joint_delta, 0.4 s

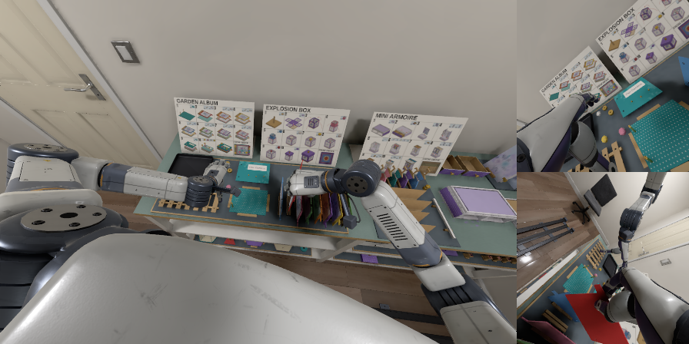R joints 33 28 -48 117 65 -72 -53, 423 7 255, 32 16 -93, -31 95 6, 0, tips 18 42 124, 21 56 126, 7 53 125, -12 48 120, -27 51 109. L joints 42 70 -89 131 -4 -72 102, 413 288 170, 17 5 -98, -95 -25 -18, 96, tips 15 29 113, 21 -122 113, 4 -123 115, -13 -124 111, -29 -119 90. Torso joints 821. Base. Head 21 55. Camera 118 26 772, 54 20 -82, 36 -93 0

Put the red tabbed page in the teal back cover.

R465499555385764520237500t502539476i498473486m498486492r500500501l499501500 L499496499502490501498500i500500500r500500500l500499499 B500500500 E500500
